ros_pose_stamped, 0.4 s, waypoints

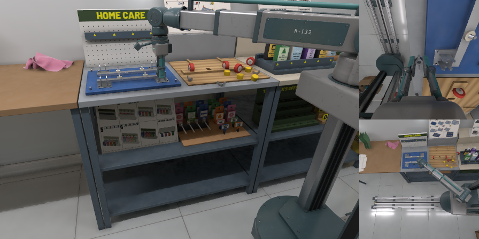R 567 -456 877, 0 0 -100, 7 -100 0, 17. Base. Camera 744 518 1202, -23 -84 -49, -97 25 1
pose: {position: {x: 0.5667, y: -0.4558, z: 0.8771}, orientation: {x: 0.999, y: 0.034, z: -0.002, w: 0.001}}
gripper: {position: 0.0169}
base: {forward: 0.0000, left: 0.0000, turn_left: 0.000}

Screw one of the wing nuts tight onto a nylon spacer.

pose: {position: {x: 0.6118, y: -0.5551, z: 0.8970}, orientation: {x: 0.972, y: 0.235, z: -0.002, w: -0.002}}
gripper: {position: 0.0000}
